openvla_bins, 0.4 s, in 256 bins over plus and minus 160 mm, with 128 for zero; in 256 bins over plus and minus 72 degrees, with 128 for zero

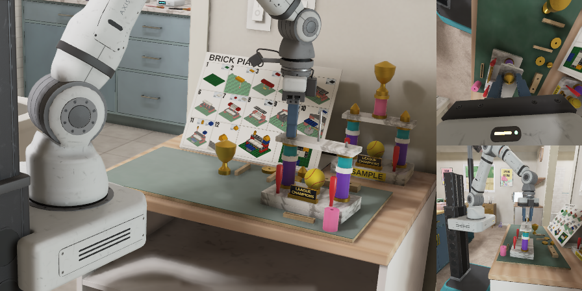R 158 -35 1560, -4 96 29, 14 -28 95, 29. Base. Camera 568, 5 -96 -28

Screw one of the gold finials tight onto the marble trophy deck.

128 127 128 132 44 103 68 128 128 128
